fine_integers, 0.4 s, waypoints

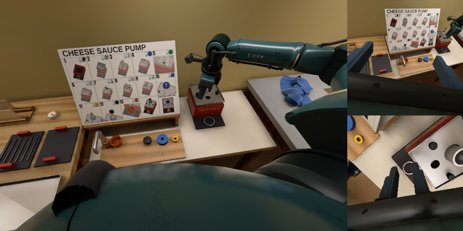R 467 -332 200, 10 7 -99, 77 -64 3, 25. L 291 295 532, 72 -56 -40, -63 -78 -6, 110. Base. Head -25 52. Camera 97 -32 643, 56 -26 -79, -42 -91 0
46718,-33212,19960,-28232,-13265,-1837,2468,29132,29499,53212,22415,-8416,14915,11000,0,0,0,-4374,9081

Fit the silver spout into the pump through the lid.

46828,-18444,18944,-30117,-8104,-2993,2468,29146,29510,53212,22414,-8415,14917,11000,0,1,0,-4372,9080
